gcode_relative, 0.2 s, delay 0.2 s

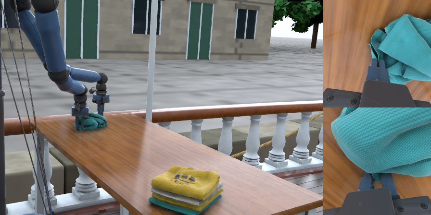R 381 108 17, 0 1 -100, 92 -39 0, 20. L 556 213 64, -1 0 -100, -99 -15 1, 2. Base. Camera -458 -2015 612, 54 82 -20, 84 -54 6

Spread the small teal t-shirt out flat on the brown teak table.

T1 G91 G1 X0.0 Y0.0 Z0.0 A0.1 B0.2 C0.0 S11.3
T2 G91 G1 X0.0 Y0.0 Z0.0 A0.0 B0.0 C0.0 S0.0
